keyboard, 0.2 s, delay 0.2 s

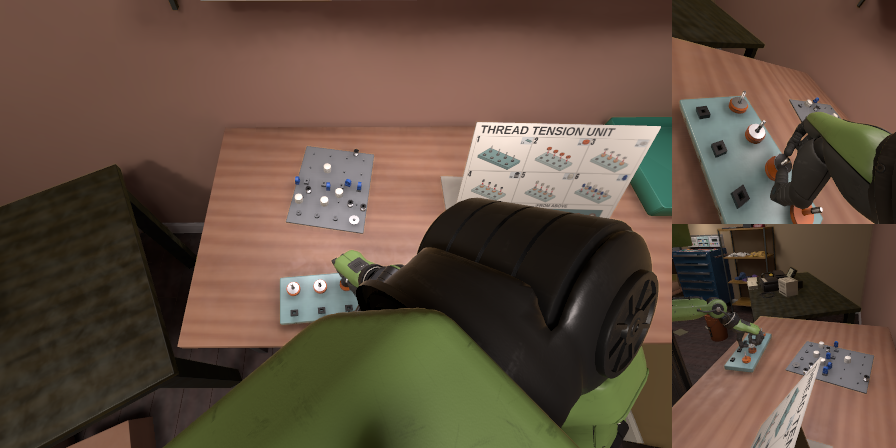R 28 734 232, 0 100 0, -57 0 82, 12, tips 17 27 107, 18 65 108, 6 44 64, -10 42 57. Base. Head -40 62. Camera 785, 0 88 47, 100 0 0

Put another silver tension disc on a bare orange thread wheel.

> f3 x12
